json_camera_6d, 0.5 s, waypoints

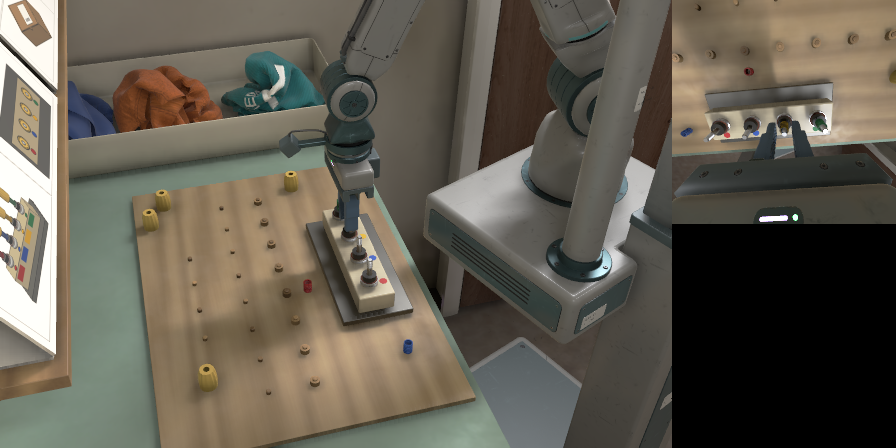R 20 -11 1237, 1 78 63, -26 -60 76, 21. Base. Camera 867, 0 -78 -63
{"arm": {"position": [0.020, -0.011, 1.237], "rotation": [-0.966, 0.170, -0.193, -0.257, -0.603, 0.755], "gripper": 0.021}, "base": [0.000, 0.000, 0.000]}

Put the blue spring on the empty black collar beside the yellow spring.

{"arm": {"position": [0.035, -0.040, 1.169], "rotation": [-0.966, 0.170, -0.193, -0.257, -0.603, 0.756], "gripper": 0.024}, "base": [0.000, 0.000, 0.000]}
